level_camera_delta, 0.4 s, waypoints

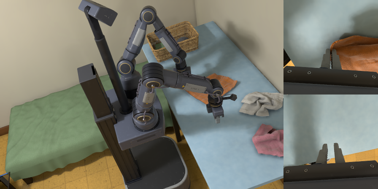R 121 1229 1015, 1 100 0, 9 0 -100, 16. L -21 1363 1469, -1 100 0, 100 1 -9, 3. Base. Camera 2201, -15 68 71, 98 22 0

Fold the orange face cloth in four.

R500500500501499500500 L470500563500522500501 B500501500
